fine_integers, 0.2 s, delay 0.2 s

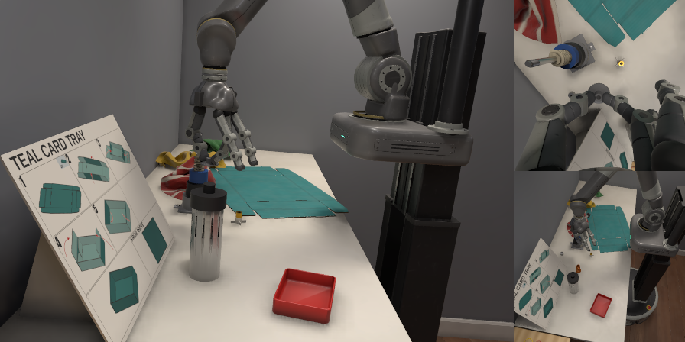R 488 97 173, -1 -1 -100, -84 54 0, 10, tips 0 -19 176, 30 102 173, 0 14 177, -30 102 174. Camera 456 1182 405, -7 -97 -24, -100 6 8
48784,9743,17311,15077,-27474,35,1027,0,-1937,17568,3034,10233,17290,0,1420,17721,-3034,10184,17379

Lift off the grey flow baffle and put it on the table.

48072,11665,8105,15144,-27519,16,0,0,-1042,17225,3034,9538,17586,0,331,17250,-3034,10184,17279
